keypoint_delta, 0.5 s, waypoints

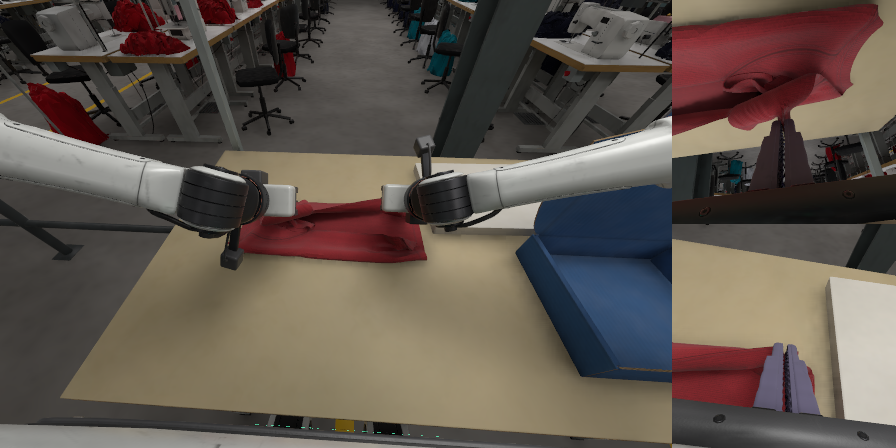R 155 390 422, 4 68 73, 100 0 -6, 4. L -124 354 380, 4 68 73, -100 0 5, 3. Base. Head 3 49. Camera 1258, 0 75 66, 100 0 0

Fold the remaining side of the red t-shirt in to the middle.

R500518491496492506504492506 L498539483504498502496498502 B500500500 E501500
